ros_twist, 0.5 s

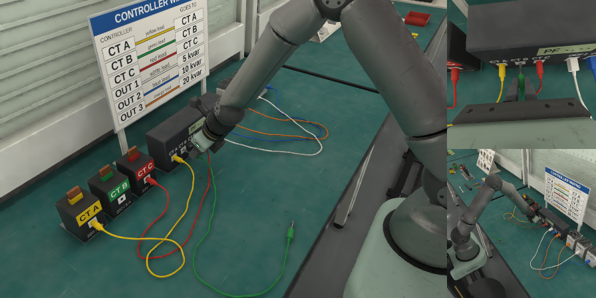R 638 -5 58, 53 0 -85, 0 -100 0, 12. Base. Camera 139 584 684, 44 -65 -62, -83 -56 0

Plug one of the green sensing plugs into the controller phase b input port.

twist: {linear: {x: 0.025, y: -0.001, z: 0.001}, angular: {x: 0.00, y: 0.00, z: 0.00}}
gripper: {position: 0.000}
cmd_vel: {linear: {x: 0.000, y: 0.000}, angular: {z: 0.000}}
